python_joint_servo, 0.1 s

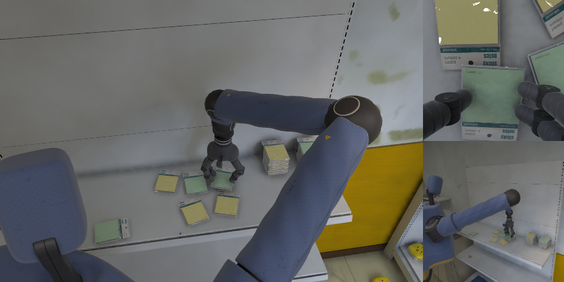R joints 114 20 -118 103 -67 17 74, 754 -37 43, 0 0 -100, -11 99 0, 52, tips 0 -37 176, 15 38 178, -15 38 178. Torso joints 878. Base. Camera -138 -337 1082, 69 27 -67, 35 -94 -1
arm.servo_j([1.991, 0.354, -2.058, 1.796, -1.166, 0.301, 1.292])
arm.gripper.move(0.052)
arm.move_thumb(0.000, -0.037, 0.176)
arm.move_index(0.015, 0.038, 0.178)
arm.move_middle(-0.015, 0.038, 0.178)
torso.move(0.878)
base.move(0.000, 0.000, 0.000)

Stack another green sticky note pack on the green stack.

arm.servo_j([2.010, 0.357, -2.046, 1.794, -1.183, 0.324, 1.287])
arm.gripper.move(0.037)
arm.move_thumb(0.000, -0.028, 0.174)
arm.move_index(0.015, 0.032, 0.176)
arm.move_middle(-0.015, 0.032, 0.177)
